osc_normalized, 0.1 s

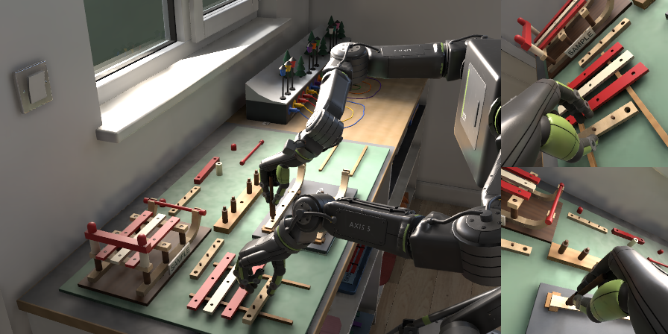R 526 60 95, 8 12 -99, 87 -50 1, 0, tips 15 38 124, 16 56 126, 7 44 63, -10 42 56, -22 41 51. L 520 324 50, 2 7 -100, -97 26 0, 23, tips 15 -28 124, 23 -66 125, 6 -66 125, -10 -40 66, -21 -39 59. Base. Camera 405 1185 763, 13 -88 -46, -99 -14 -2

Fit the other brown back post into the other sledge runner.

[-0.005, 0.006, -0.003, 0.000, -0.005, -0.001, 1.00, 0.000, 0.000, 0.000, 0.000, 0.000, 0.000, 0.000, 0.000, 0.000, 0.000, 0.000, 0.000, 0.000, 0.000, 0.000, 0.000, 0.000, 0.000, 0.000, 0.000, 0.000, 0.52, 0.000, 0.000, 0.000, 0.000, 0.000, 0.000, 0.000, 0.000, 0.000, 0.000, 0.000, 0.000, 0.000, 0.000, 0.000, 0.000, 0.000, 0.000]
